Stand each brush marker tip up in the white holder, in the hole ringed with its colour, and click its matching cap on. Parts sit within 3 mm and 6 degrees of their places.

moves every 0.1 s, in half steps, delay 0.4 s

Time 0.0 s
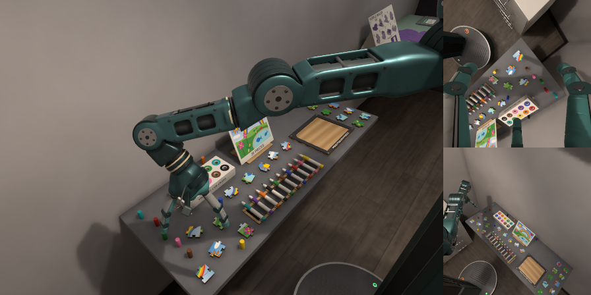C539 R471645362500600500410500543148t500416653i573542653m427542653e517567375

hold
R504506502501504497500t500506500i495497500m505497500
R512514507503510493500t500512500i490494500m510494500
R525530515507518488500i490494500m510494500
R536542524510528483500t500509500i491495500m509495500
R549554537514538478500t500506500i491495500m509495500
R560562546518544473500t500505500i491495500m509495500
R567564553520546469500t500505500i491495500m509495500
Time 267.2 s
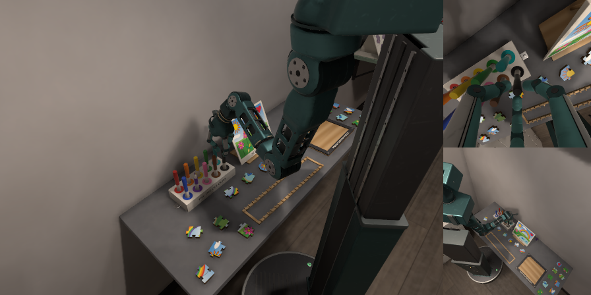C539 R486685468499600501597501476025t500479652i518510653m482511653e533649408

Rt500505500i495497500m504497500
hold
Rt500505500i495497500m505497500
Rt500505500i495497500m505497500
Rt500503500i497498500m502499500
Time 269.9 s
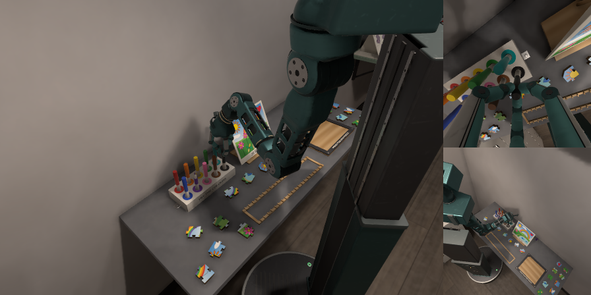C539 R486686468497600497597502476010t500487651i510506651m487507652e533649410

Rm528482478
Ri474485481m528482478
Rm528482478
Rm528482478
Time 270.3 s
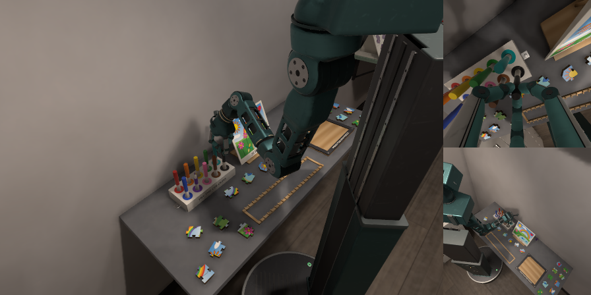C539 R486685468497600497597502476010t500487651i510506651m488507652e533649410

Rm528482478
Rm528482478
R500504500m528482478
R500508500t500519489i478487484m524484482
R500508498t500508496i490494494m511493494
Rt500499500i500500501m500500501
Rt500499500i501501500m499501500
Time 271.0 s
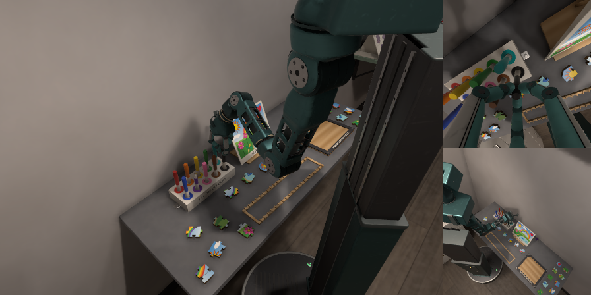C539 R486685468497600497597502476010t500487651i510506651m488507652e533649410

Rt500499500i501501500m499501500
Rt500499499i501501499m499501499
Rt500497499i503502499m497502499
Rt500496499
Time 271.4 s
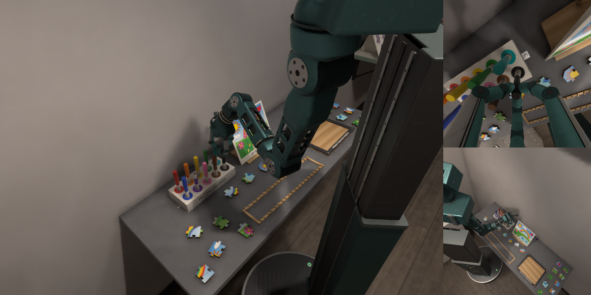C539 R486686468497600497597502476014t500484652i512507652m486508653e533649409

Rt500498500
Rt500499501i504502501
Rt500499501m499501501
R500494500
R500488500
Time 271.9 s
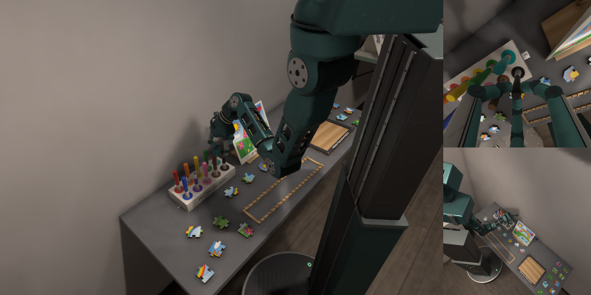C539 R486686468497600497597502476021t500481651i515508651m483510652e533649409

R500478500
R500470500
R500476500
R500490500t500499501
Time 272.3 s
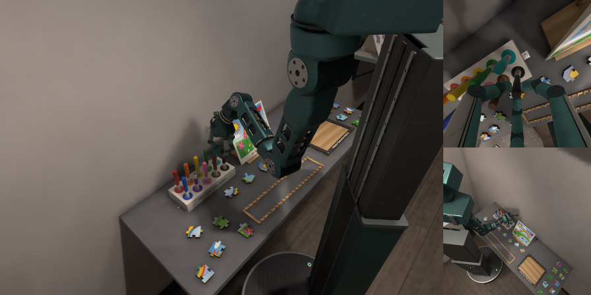C539 R486685468497600497597502475024t500480652i517510652m482511653e533649410

hold
hold
R500490500502500501500t500502500i499500500m502499500
R500478500505500505500t500504498i496498498m505497498
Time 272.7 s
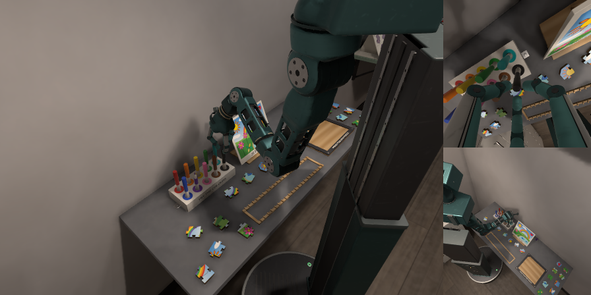C539 R486681468497600497597502476025t500479652i517510652m482511653e533648411

R501466498511500510500t500502500i499499501m502499500
R503460497517500516500i500500501
R503464497520500522500
R501474498520500522500
R501496498514500515500
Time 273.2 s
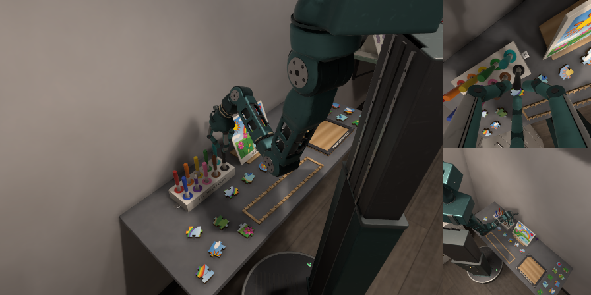C539 R486678468495600500597505476020t500481652i516509651m484509652e533649410

R500512500508500508500
R500514502
hold
hold
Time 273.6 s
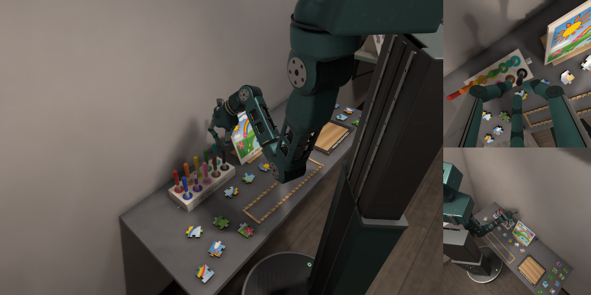C539 R486671468481597513595522477021t500481653i516509653m484509653e538650403

hold
B497500496
R500500498 B487500484
B474501468
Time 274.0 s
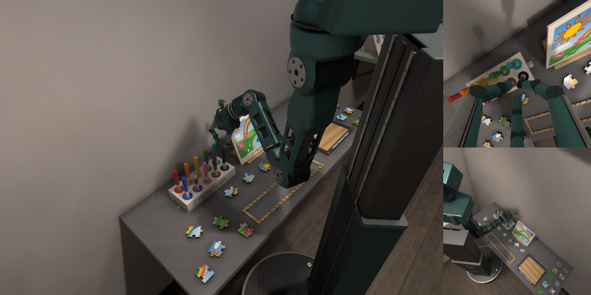C539 R486673469479596516594525478021t500481653i516509653m484509653e538651401

R509498502 B461501458
B452501451
B446502443
B446502439
